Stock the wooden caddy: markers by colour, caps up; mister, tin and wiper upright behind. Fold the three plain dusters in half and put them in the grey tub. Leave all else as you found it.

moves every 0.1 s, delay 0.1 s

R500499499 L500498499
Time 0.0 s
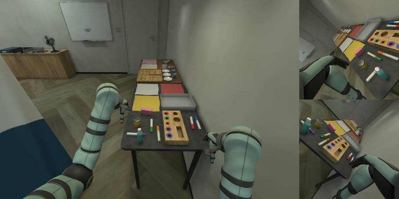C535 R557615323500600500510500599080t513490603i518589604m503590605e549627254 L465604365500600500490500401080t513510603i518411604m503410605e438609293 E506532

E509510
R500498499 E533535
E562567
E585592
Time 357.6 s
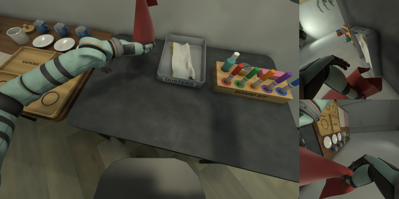C562 R492539370507576564403490523000t514537602i518547604m503549604e572520298 L489580354525538589403510523076t513505605i518416606m504417605e395574283 E500549

hold
hold
hold
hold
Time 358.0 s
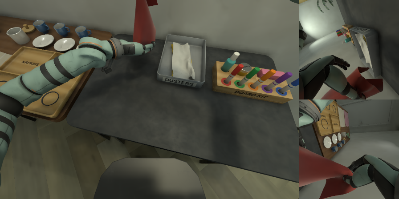C562 R492539370507576564403490523000t514537602i518547604m503549604e572520298 L489580354525538589403510523076t513505605i518416606m504417605e395574283 E500549

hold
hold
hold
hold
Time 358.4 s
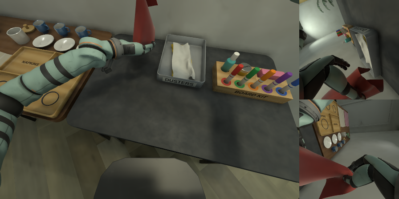C562 R492539370507576564403490523000t514537602i518547604m503549604e572520298 L489580354525538589403510523076t513505605i518416606m504417605e395574283 E500549

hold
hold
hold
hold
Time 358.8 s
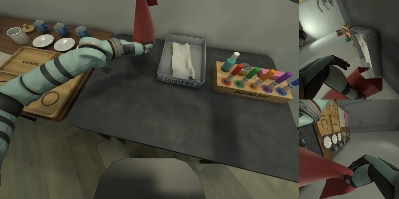C562 R492539370507576564403490523000t514537602i518547604m503549604e572520298 L489580354525538589403510523076t513505605i518416606m504417605e395574283 E500549

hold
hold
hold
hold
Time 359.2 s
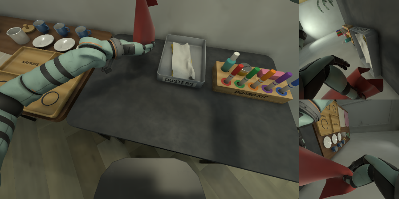C562 R492539370507576564403490523000t514537602i518547604m503549604e572520298 L489580354525538589403510523076t513505605i518416606m504417605e395574283 E500549

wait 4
R500496499
R500493499
R501491498
R501489498
R500487498
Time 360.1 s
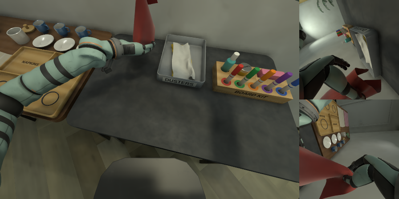C562 R492537370507576564403490523000t514537602i518547604m503549604e571519298 L489580354525538589403510523076t513505605i518416606m504417605e395574283 E500549

R500485498
R501485499
R501485499
R501485499
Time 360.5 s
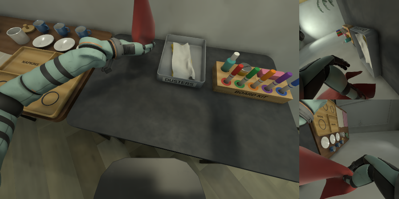C562 R491532370507576564403490522000t514537602i518547604m503549604e570517298 L489580354525538589403510523076t513505605i518416606m504417605e395574283 E500549

R501486498
R501488498
R500490498
R500491499
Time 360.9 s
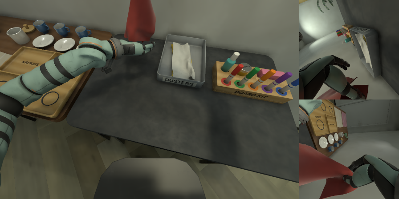C562 R492527370507576564403490522000t514537602i518547604m503549604e569514297 L489580354525538589403510523076t513505605i518416606m504417605e395574283 E500549

R501492499
R501493498
R501494498
hold
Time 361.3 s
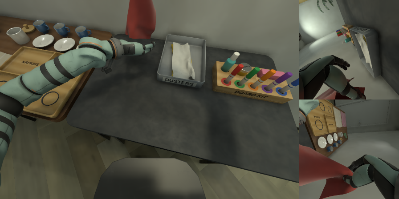C562 R492524370507576564403490523000t514537602i518547604m503549604e568513297 L489580354525538589403510523076t513505605i518416606m504417605e395574283 E500549

hold
hold
hold
hold
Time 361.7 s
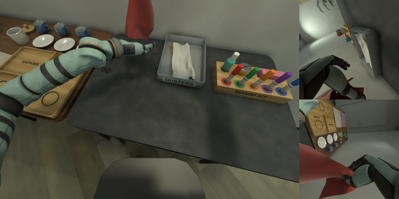C562 R492523370507576564403490523000t514537602i518547604m503549604e567513297 L489580354525538589403510523076t513505605i518416606m504417605e395574283 E500549

hold
hold
hold
hold
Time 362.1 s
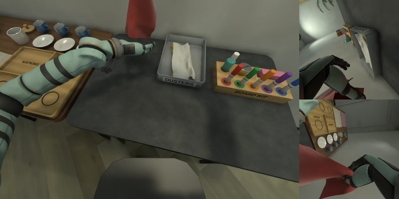C562 R492523370507576564403490523000t514537602i518547604m503549604e567513297 L489580354525538589403510523076t513505605i518416606m504417605e395574283 E500549

hold
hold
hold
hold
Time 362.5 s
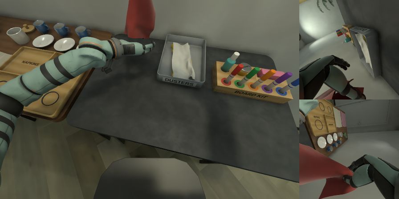C562 R492523370507576564403490523000t514537602i518547604m503549604e567513297 L489580354525538589403510523076t513505605i518416606m504417605e395574283 E500549

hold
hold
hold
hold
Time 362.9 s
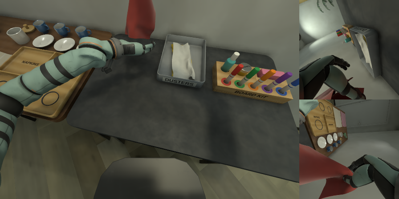C562 R492523370507576564403490523000t514537602i518547604m503549604e567513297 L489580354525538589403510523076t513505605i518416606m504417605e395574283 E500549

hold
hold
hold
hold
L498497496500502500500t500502500i500498500m500498500
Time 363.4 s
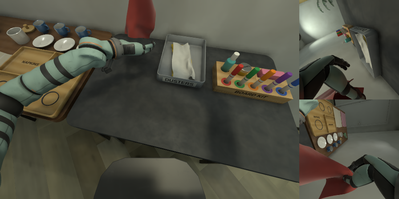C562 R492523370507576564403490523000t514537602i518547604m503549604e567513297 L489580354525538589403510523076t513505605i518416606m504417605e395574283 E500549

L494497494501504501500
L492497492501507502500
L490496491501508502500
L487496490501509503500
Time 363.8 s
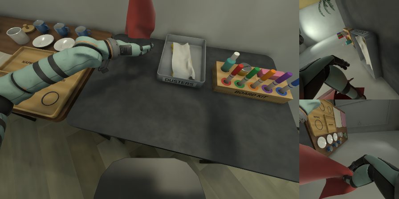C562 R492523370507576564403490523000t514537602i518547604m503549604e567513297 L487580352530537588405508529079t513507604i518414605m504415605e391568282 E500549

L485496489502510503500e485465495
L484495490502510503500e489492490
L486494490501511503500e493514489
L489491492501512502500
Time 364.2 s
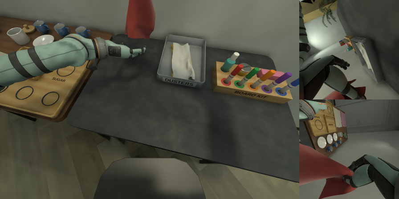C562 R492523370507576564403490523000t514537602i518547604m503549604e567513297 L481579349539536585408504540080t513507604i518414605m504415605e384556279 E500549

L490488497502512502500
L492485502501512501500
L494483505500512500500
L495481507501512500500
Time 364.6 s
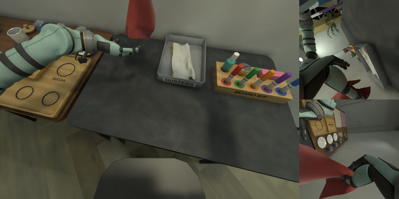C562 R492523370507576564403490523000t514537602i518547604m503549604e568513297 L476574347554536576418500557080t513507604i518414605m504415605e383562277 E500549

L496480508501512500500
L496480508500512500500
L496480508500511500500e518500516
L497481508501511499500e521502517
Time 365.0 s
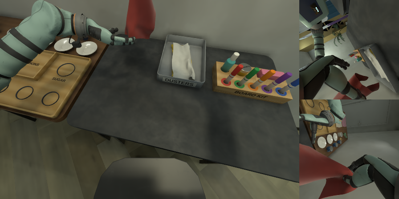C562 R492523370507576564403490523000t514537602i518547604m503549604e567513297 L474567350566536567429500570080t513507604i518414605m504415605e388562282 E500549

L499483508501510499500e523501518
L506489511500508500500e526501519
L513496513500505501500e529503519
L516501511e528506515
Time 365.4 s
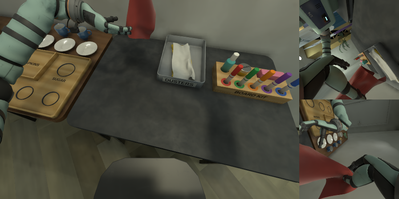C562 R492523370507576564403490523000t514537602i518547604m503549604e568513297 L474560355577534554443500582080t513507604i518414605m504415605e397563289 E500549

L515503509500500500500e524508510
L512504506e519506508
R500499498 L511503505e516505506
L508501504e514503505
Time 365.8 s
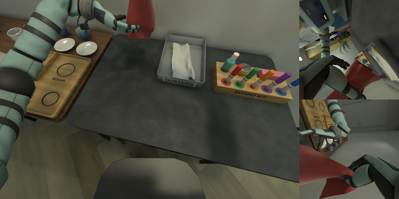C562 R492523370507576564403490523000t514537602i518547604m503549604e567513297 L480562360578535552445501583080t513507604i518414605m504415605e407566293 E500549

L506501502e512503504
L504500500e508502503
hold
hold
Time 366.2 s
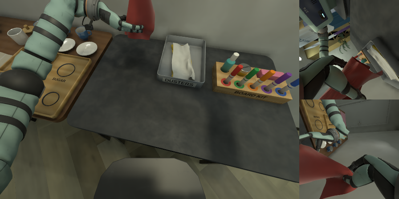C562 R491524370507576564403490523000t514537602i518547604m503549604e567513297 L482563361578535552444501583080t513507604i518414605m504415605e411567295 E500549

hold
hold
hold
hold
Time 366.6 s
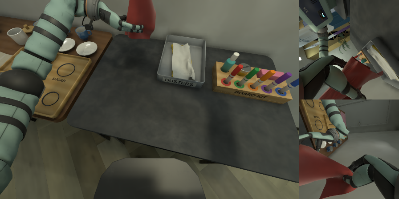C562 R491523370507576564403490523000t514537602i518547604m503549604e567513297 L482563361578535552444500583080t513507604i518414605m504415605e411567295 E500549

hold
hold
hold
hold
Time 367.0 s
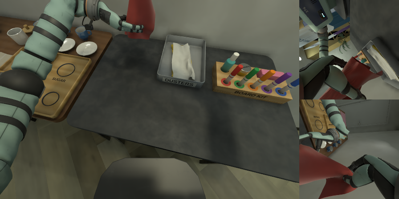C562 R491523370507576564403490523000t514537602i518547604m503549604e567513297 L482563361578535552444500583080t513507604i518414605m504415605e411567295 E500549

hold
hold
hold
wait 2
R500498499500498500500
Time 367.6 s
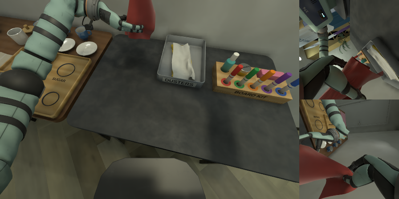C562 R491523370507576564403490523000t514537602i518547604m503549604e567513297 L482563361578535552444500583080t513507604i518414605m504415605e411567295 E500549

R500498499500497501500
R500498500500495501500
R500498500501494500500
R499499501501492500500
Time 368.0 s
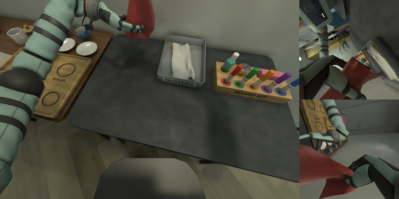C562 R491523370503577564402489518000t514537602i518547604m503549604e567514297 L482563361578535552444500583080t513507604i518414605m504415605e411567295 E500549

R498499501500490500500
R498499501500490500500
R498498501500490500500
R498498501500491500500
